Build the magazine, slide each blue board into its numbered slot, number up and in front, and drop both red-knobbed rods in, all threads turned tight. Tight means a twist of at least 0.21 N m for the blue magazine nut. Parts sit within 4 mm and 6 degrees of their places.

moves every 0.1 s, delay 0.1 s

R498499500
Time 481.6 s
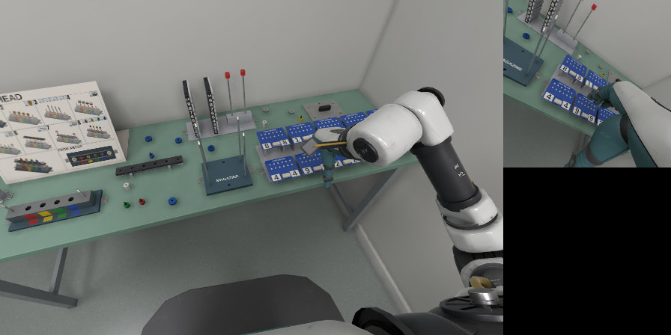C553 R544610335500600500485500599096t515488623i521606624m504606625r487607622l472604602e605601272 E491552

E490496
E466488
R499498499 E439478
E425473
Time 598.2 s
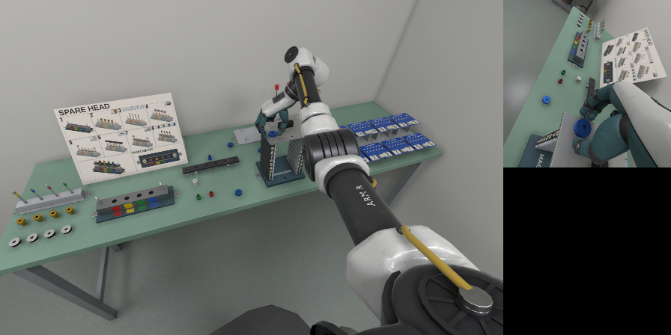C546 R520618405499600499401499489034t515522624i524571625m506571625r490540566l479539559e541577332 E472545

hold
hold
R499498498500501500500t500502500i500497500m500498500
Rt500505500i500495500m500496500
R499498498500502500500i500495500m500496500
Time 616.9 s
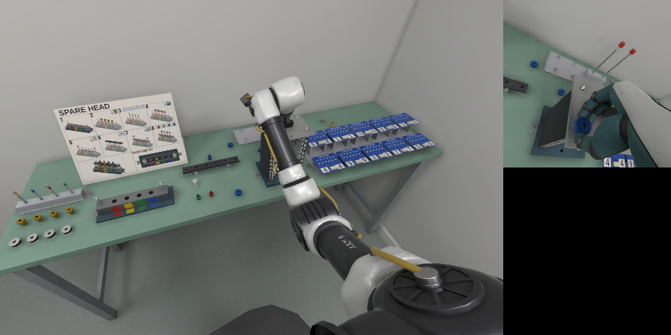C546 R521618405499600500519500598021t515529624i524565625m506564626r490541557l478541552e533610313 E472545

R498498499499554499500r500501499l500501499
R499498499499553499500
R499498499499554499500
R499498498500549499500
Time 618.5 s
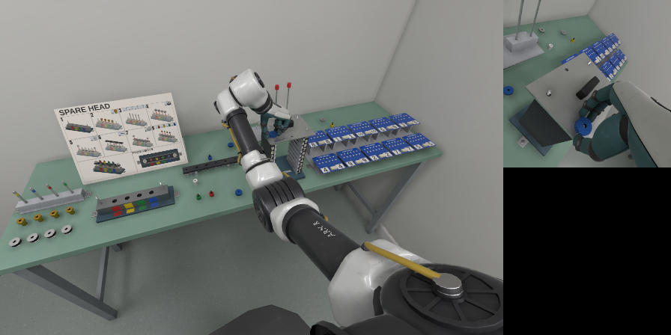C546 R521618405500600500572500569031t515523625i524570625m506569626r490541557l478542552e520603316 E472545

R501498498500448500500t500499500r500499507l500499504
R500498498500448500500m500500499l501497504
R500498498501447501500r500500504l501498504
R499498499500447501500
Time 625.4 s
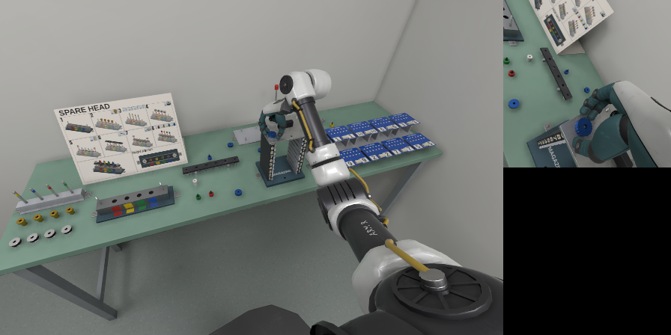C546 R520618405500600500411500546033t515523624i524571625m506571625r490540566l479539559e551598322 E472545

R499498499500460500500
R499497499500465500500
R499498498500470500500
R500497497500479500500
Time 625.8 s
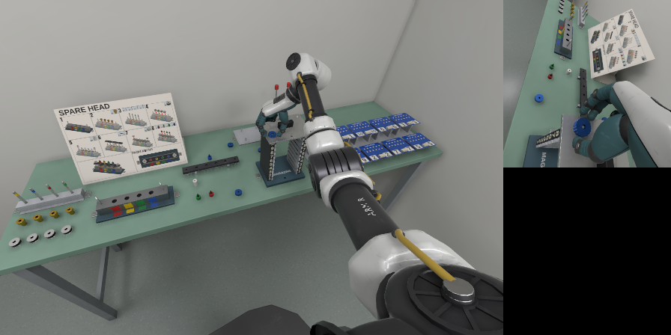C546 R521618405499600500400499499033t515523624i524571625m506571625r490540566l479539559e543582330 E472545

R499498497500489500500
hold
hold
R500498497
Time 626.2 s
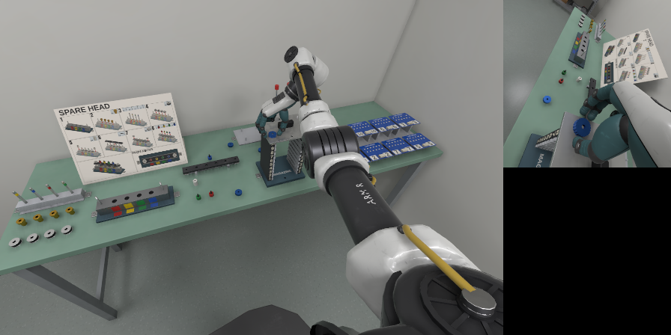C546 R520618405499600499401499489033t515523624i524571625m506571625r490540566l479539559e541576333 E472545

hold
hold
Rt500505500i500495500m500495500
R500498497501501500500
R500498497501502500500i500495500m500495500
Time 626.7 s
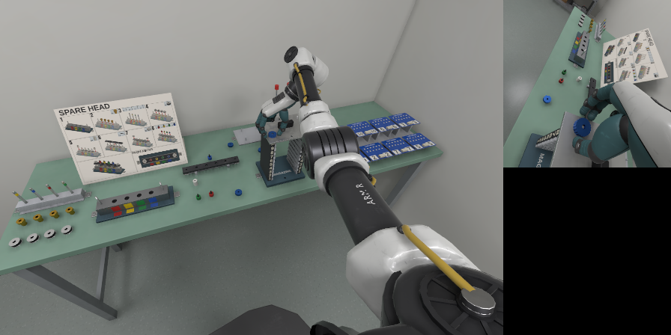C546 R520618405499600499401499489029t515525624i524569625m506569625r490540566l479539559e541577332 E472545

Rt500499500i500495500m500495500
R499498498500501500500t500498500i500495500m500495500
R499498498500503500500i500495500m500499500
R500498498500512499500t500504499i499499499m500498499
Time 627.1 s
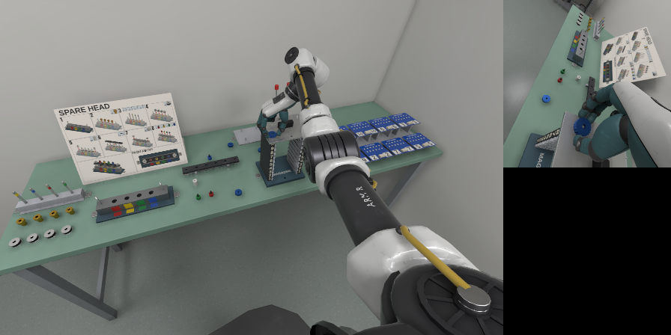C546 R520618405499600500400499491024t515525624i524564626m506564626r490540566l479539559e542579332 E472545

R501498498500522499500t501511498i499498499m500497498r500500498l500501498
R501498497500532500500t501515497i499496498m500495498r500500497l501500497
R500498497500538501500t501511498
R499498497500543501500t502508498r500500497l501500497
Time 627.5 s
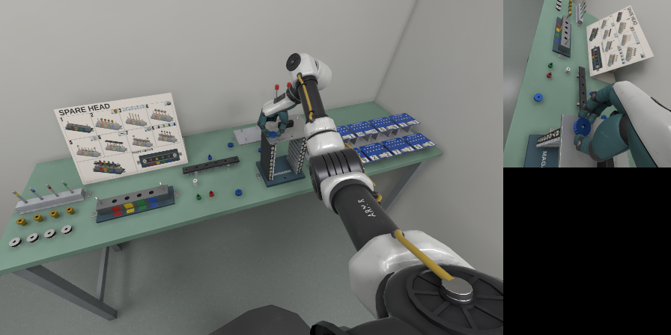C546 R521618405500600500403500524021t514528624i524564625m506564625r490540564l479539557e550594324 E472545

R499498498500548500500t503509498i499494498m499494497r500500497
R499498498500552500500t503510497i499493498m499493497l500500498
R499498498500553500500t503512497m499492497r500500497l500500498
R499498498500553500500l500500498
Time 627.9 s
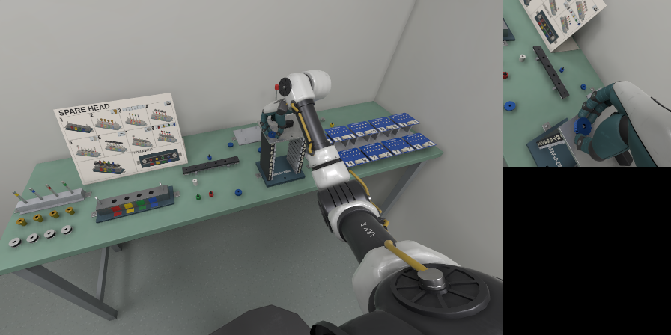C546 R521618405500600500438500579021t514528624i524564625m506564625r490540561l479539555e550606316 E472545

R499498498500554500500i498492498r500501497l500501498
R499498498500553499500l500501498
R499498498499553499500
R499498498499554499500r500501499l500501499
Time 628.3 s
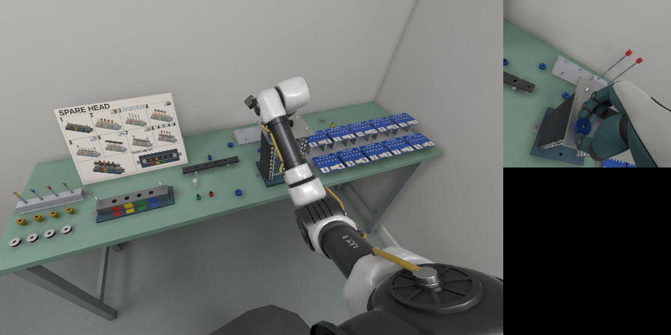C546 R521618405499600501506500600021t515528624i524564625m506563625r490541558l479540552e534610313 E472545

R499498498499554499500
R498498498499554499500
R498498498499555499500m500494498r499501499l500501499
R498498498499550499500
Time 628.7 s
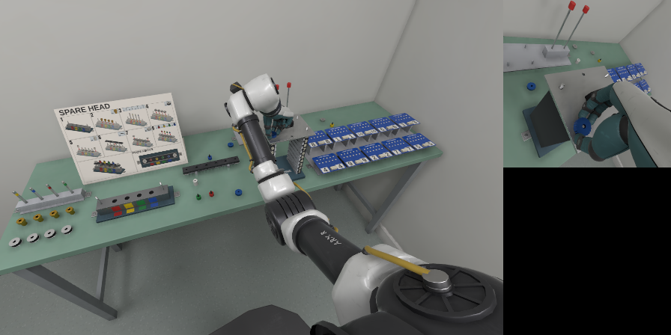C546 R521618405499600500572501569021t515528624i524564625m505563625r490541557l478541551e519601317 E472545

R499497498499540498500
R499497498500528499500t502510498i499494498r500501499
R499497498500514499500t502508498m500495498
Ri499495498
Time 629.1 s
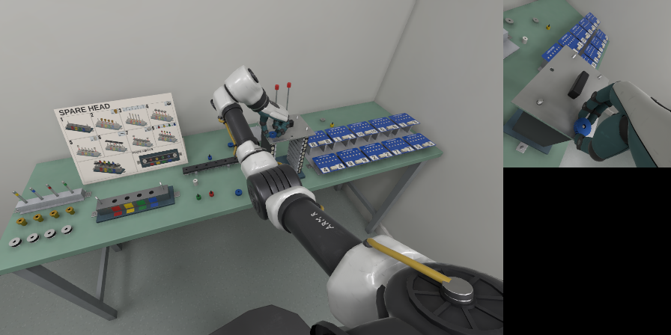C546 R521618405500600500597500526021t514528624i524564625m506563625r490542556l478542551e514590322 E472545

Ri499495499
R499498498500500500500
hold
Rt502507499i499496499m500496499
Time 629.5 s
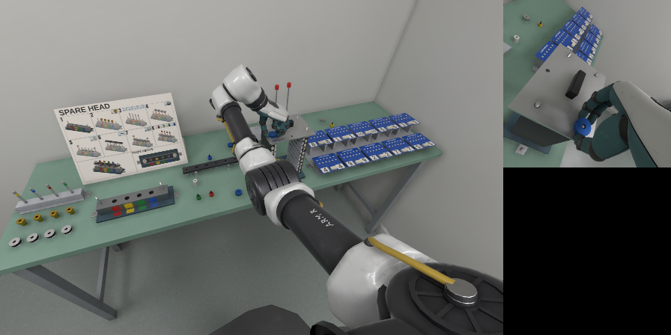C546 R521618405501600500597499525021t515527624i524564625m506563625r490543555l478542550e514590322 E472545

R499498498500497500500t501502500i500498500m500499500
R499498498500492500500t500499500i500501500m500501500
R499499498500484500500t500497500i500503500m500503500
R499499499500476500500t500495500i500504500m500504500
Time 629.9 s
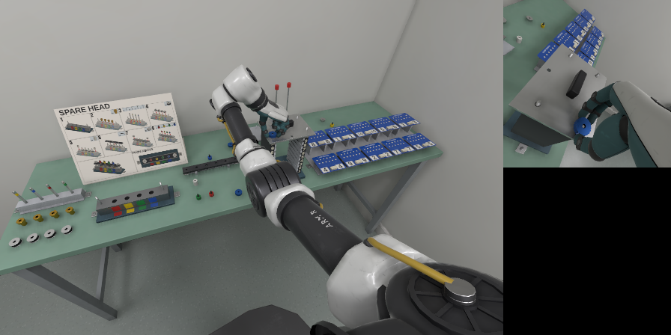C546 R521618405501600500595499532024t515526624i524566626m506565626r490543555l478542550e515593321 E472545

R500499499500465501500t500496500
R500498499500456501500t500498500
R501498498500450500500i500502500m500503500r500498502l500499502
R500498498501449500500r500499503l500499503
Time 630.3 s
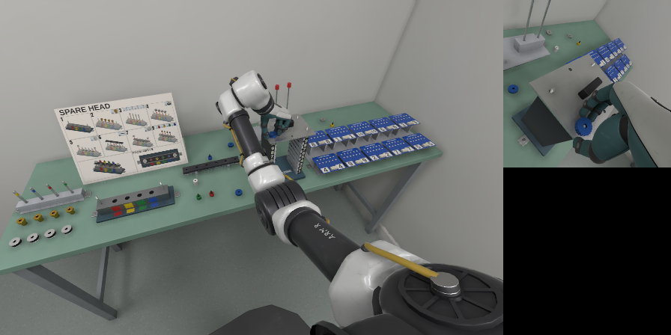C546 R521618405500600500567501574031t515523624i524569626m506568626r490543556l478542551e523605315 E472545

R500498498501449500500r500498507l501498506
R499498498501449500500r500499506l501499503
R499498499500449500500r500499503
R499498499500449500500r500500502l500500502
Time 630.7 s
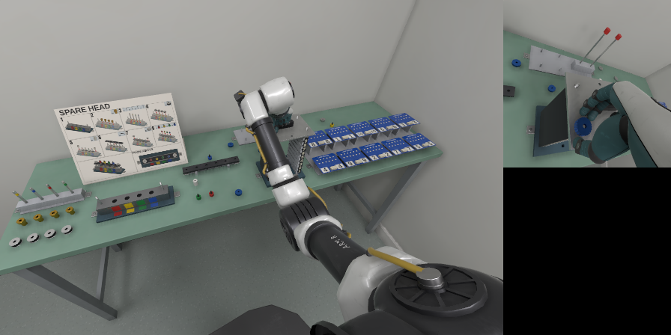C546 R521618405500600501504499600033t515523624i524571626m506571626r490540562l478540556e538610313 E472545

R500498499500449500500r500500502
R500498498500450501500
R500498498500457501500r500500502l500500502
R500497499500466501500r500500502
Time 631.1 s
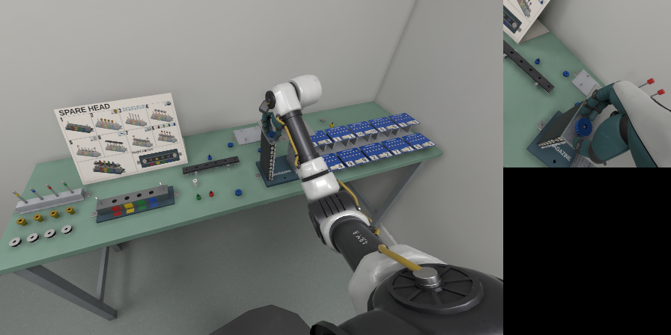C546 R520619405500600501439500579033t515523624i524571626m506571626r490540564l478540557e551605317 E472545

R500498499500481501500
R500497499
R500498498500499500500l501499501
hold
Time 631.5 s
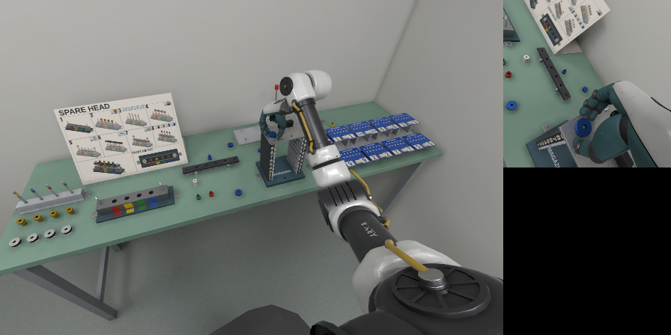C546 R520618405500600501422499563033t515523624i524571626m506571626r490540566l478540559e552602319 E472545

hold
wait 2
R499499499
hold
hold
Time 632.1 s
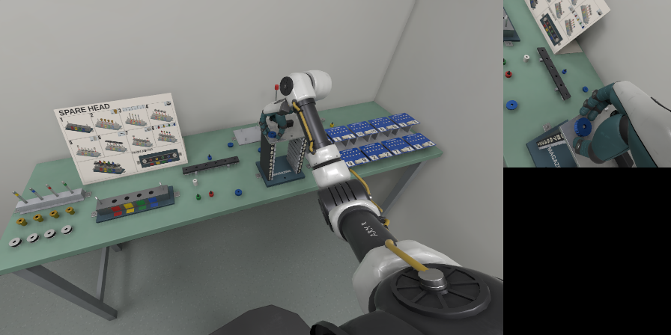C546 R520619405500600501422499563033t515523624i524571626m506571626r490540566l479539560e552602319 E472545

R500498499
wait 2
Rt500505500i500493499m501494499
hold
R500497498500501500500i500494500
Rt500499500i500496500m500495500
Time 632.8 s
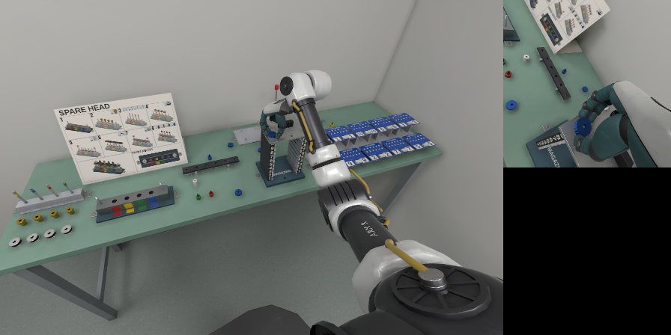C546 R521618405500600501423499563024t515526624i524565625m507565625r490540566l479539560e552602319 E472545

R499498498500501500500i500501500
R499498499t501507499i499496499m500498499
R500498498500501500500t502522494i498490497m499492496r500500498l500501498
R500498498500502500500t503528491i498486496m499489495r500500497l501500497
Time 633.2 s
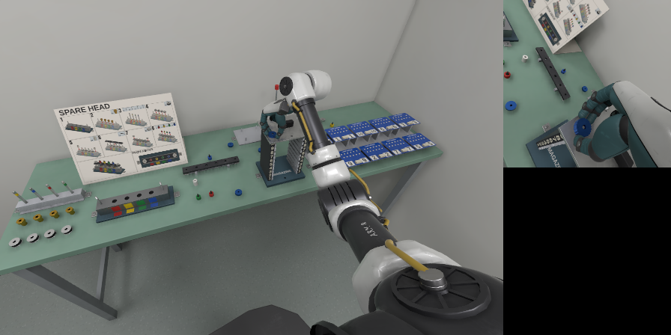C546 R521618405500600500423499564021t515527624i524563625m506564625r490540566l479539559e552602319 E472545

R500497498500507500500m499489495
R499497499500513500500i498485495m500488495r500500497l501500497
R499497499500520500500r500500497
R499497499500525500500t504525491l500500498
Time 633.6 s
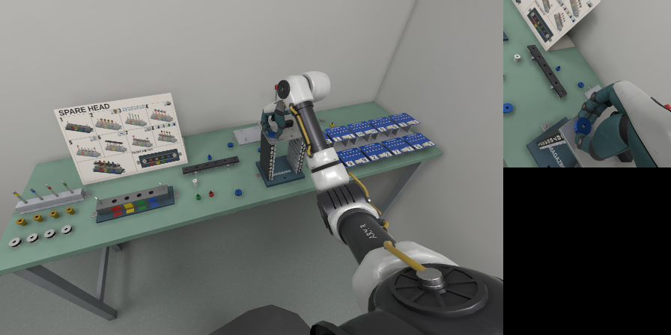C546 R521618405499600500435500576019t514528624i524563625m506563624r490540562l479539555e551604317 E472545

R499498498500528499500t504526491r500500497l500500498
R499498498500529499500
R499498499500529500500t505529489i497484495m499487495r500501497l500501498
R499498499500529500500t507533486i497483493m499485493l500501498
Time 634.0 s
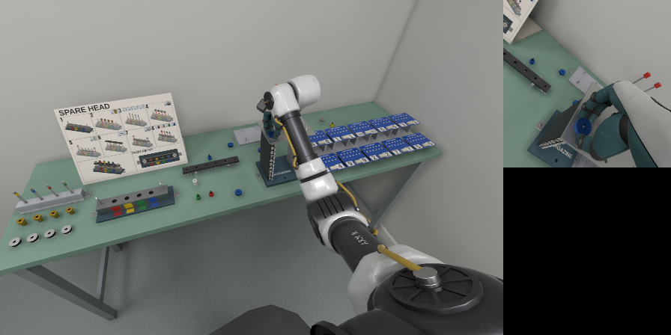C546 R521618405500600500469500595019t512528624i524562625m506563624r491540559l479540553e545609315 E472545

R499497499500528499500t508536484i496481493m499484493r500501498
R499498499500528499500l500501499
R499498499500524499500r499501499l500501499
R499498499500518500500i496481492
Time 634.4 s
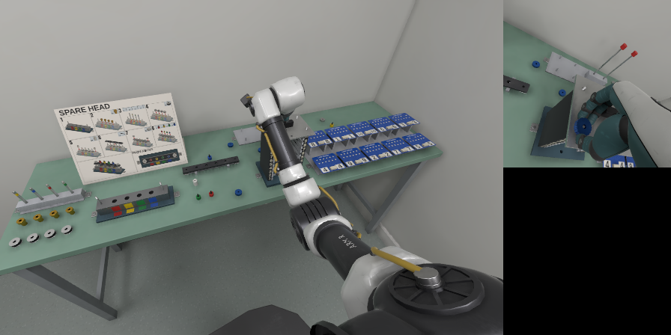C546 R521618405500600500506500600019t513529624i524562626m506562625r490541557l478541552e536610313 E472545

R499498499500510500500
Rt508536484r500501499
hold
hold
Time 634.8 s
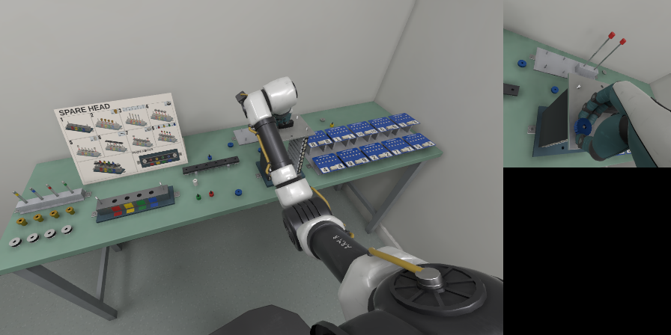C546 R521618405500600500515500599019t513529624i523563625m506562625r490542556l478541551e534610313 E472545

R499497499500504500500
R499497499500508500500
R499498499500512499500
R499498499500515499500
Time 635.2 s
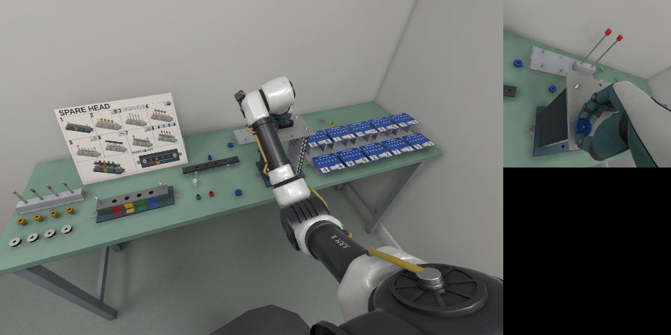C546 R521618405500600500523500597019t513529624i523563625m506562625r490542556l478541551e531610313 E472545

R499497499500514500500
R500497499500511500500
R500498499500507500500
hold
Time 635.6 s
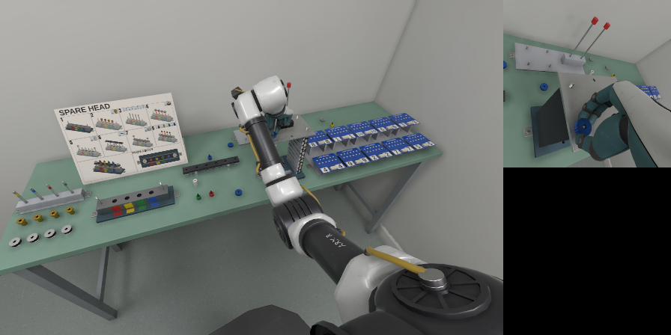C546 R521618405500600500538500592019t513529624i523563625m506562625r490542556l478541551e528608314 E472545

hold
R499497499500504500500
R499497499500508500500
R499498499500512500500
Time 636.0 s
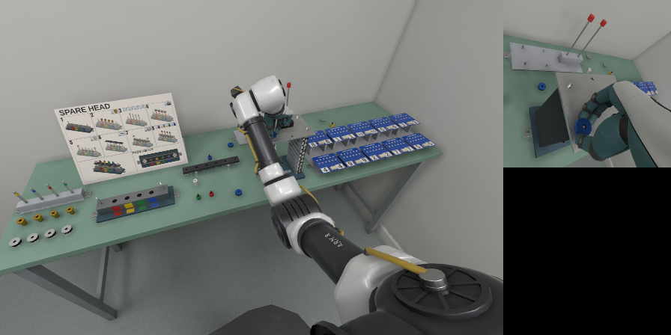C546 R521618405500600500543500590019t513529624i523562625m506562625r490542556l478541551e526608314 E472545

R499498498500515500500
R499497498500515500500
R499497499500512499500
hold
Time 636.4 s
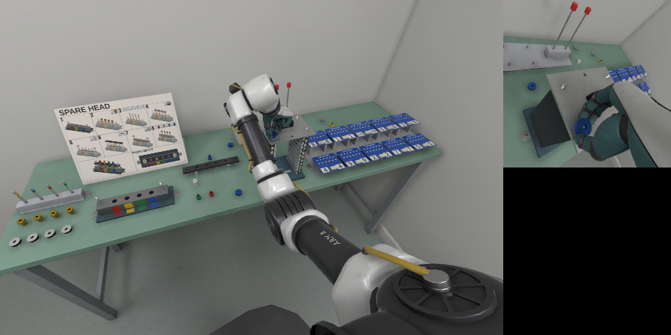C546 R521618405500600500559500581019t512529624i523562625m506563625r490542556l478541551e523606315 E472545

R500497498500503500500
Rt510536483i498480491m500485493r500501499
hold
hold
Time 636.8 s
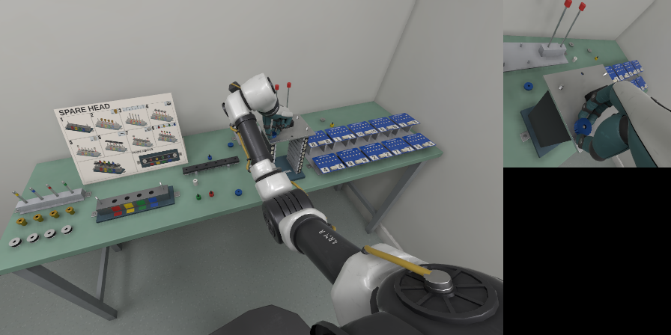C546 R521618405500600500561500579018t513529624i525562625m506563625r490543556l478541551e523605315 E472545

R499497499500507500500
R499497499500514500500
R499497499500518500500
R499497499500517500500
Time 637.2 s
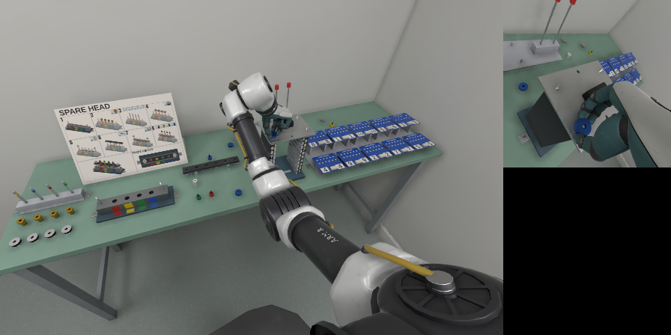C546 R521618405500600500572500570018t512529624i525562625m506563625r490543556l478541551e520603316 E472545

R499497499500512500500t511536484i495480492
hold
Rt513536484m499484493
hold
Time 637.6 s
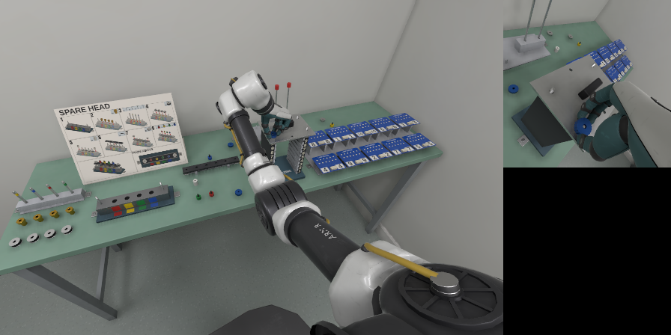C546 R521618405500600500578500562018t511529624i525562625m506563625r490543556l478541551e519601317 E472545

hold
R500497499501504500500
R500497499501508500500
R499497499500513500500
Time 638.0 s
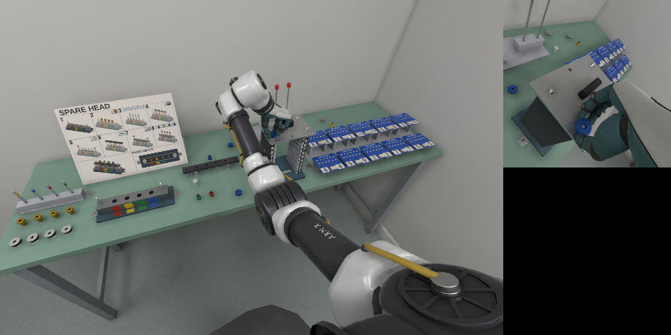C546 R521618405500600500581500559018t512529624i525562625m506563625r490543556l478541551e518600318 E472545

R499498499500516500500t513536483i495479491
R499497499500515500500
R500497499500512500500
R500497497500507500500t506535484
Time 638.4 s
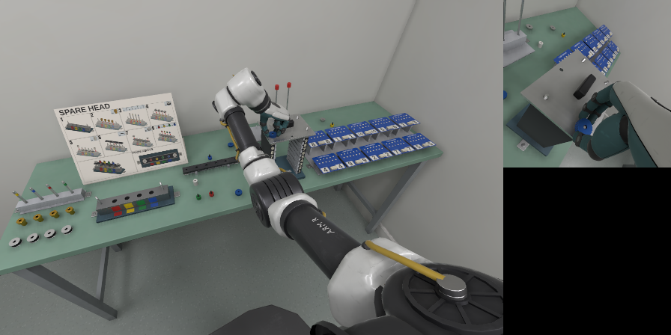C546 R521618406500600501590499543004t529542620i521559624m505562625r490543556l478541551e516595319 E472545

R499498494t492521490i500485494m500484492
Rt492510496i500484494m500486493
hold
R494499496499500500500t492512495i498482494
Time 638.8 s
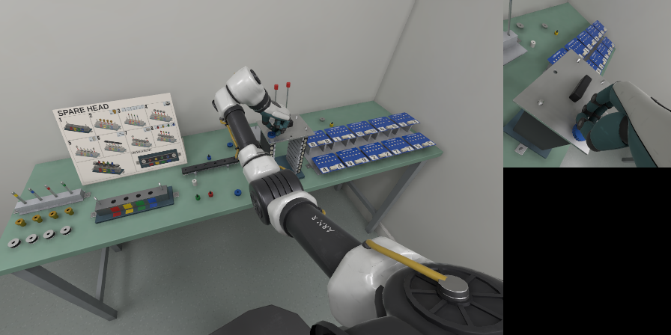C546 R521618405500600501592499540000t527553616i522558625m506557623r490543556l478541551e515595320 E472545

Rt493512494i498481493m499485493
Rt493513493i498480492
Ri498479491m499484492
R494500496499501500500t493514492m500484492
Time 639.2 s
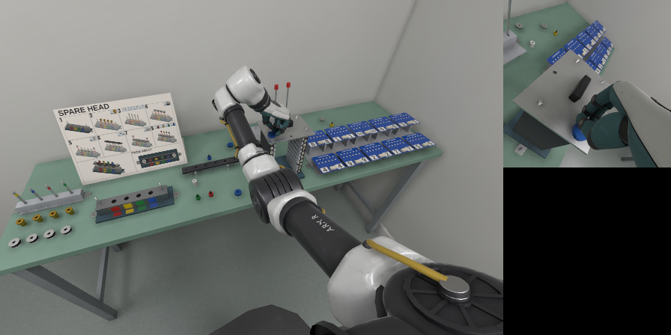C546 R521618405501600501592499540000t527554617i521558625m504556624r490543556l478541551e515595320 E472545

R494500496499505500500
R494500495499510501500t495512493
R493500495500514501500
R493499495500514501500
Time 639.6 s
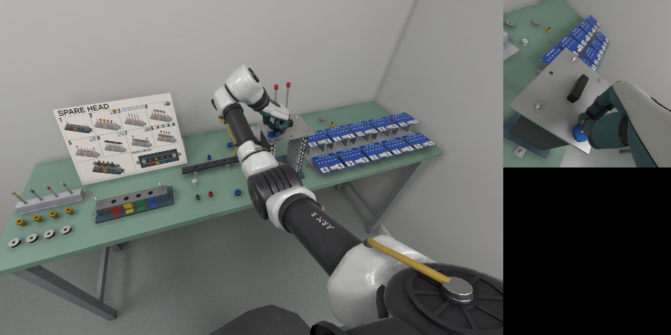C546 R521618405501600500596499528000t524555616i517558625m504555624r490543556l478541551e513591321 E472545

R493499496499512501500
R493499497499508501500
hold
Rt494506497i504482494m501488494r499501498l500501498
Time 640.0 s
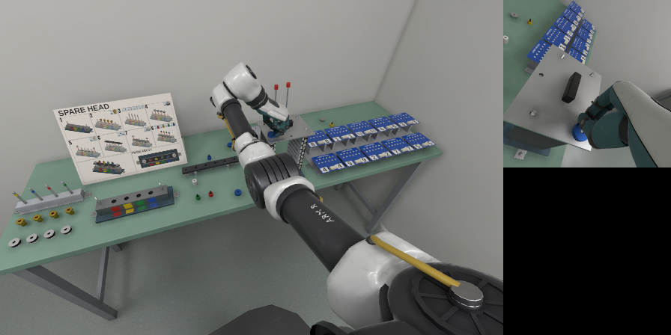C546 R522618405501600500599499516000t525555616i516559625m504555624r490543556l478541551e512586323 E472545

Rt493499501i505486496m501492497
R493500497t492492504i504490498m501496499r500501498
Rt492496502i500487496m500493497r500501499l500501499
Rt492490504i500494497m501498498r500499502l500499501
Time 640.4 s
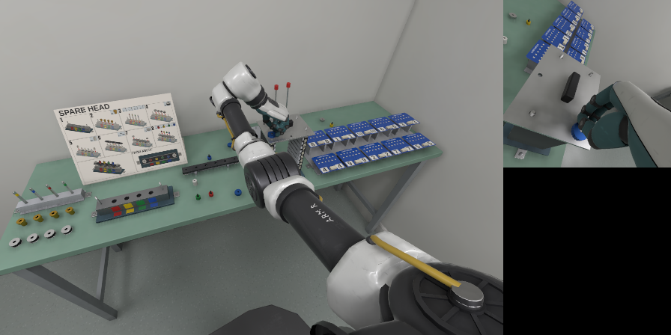C546 R521617405501600501599499516000t525554617i523560627m505557626r490544554l478543549e512586324 E472545

Rt491476507i501506499m501509500r500496505l502497504
Rt491467507i501515499m501516500r500497511l501497509
Rt493465506i500516499m500516499l501498507
Rt494466504r500500506
